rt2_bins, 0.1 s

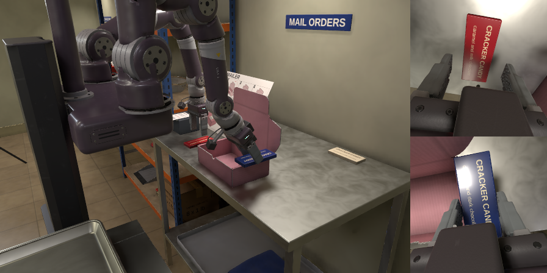R 407 -161 118, 53 -3 -85, -5 -100 1, 55. L 466 267 66, 0 0 -100, 0 -100 0, 78. Base. Camera -204 -871 560, 49 79 -37, 84 -54 -4

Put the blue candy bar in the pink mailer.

0 130 146 127 128 127 128 115 128 128 128 128 128 128 44 128 128 128
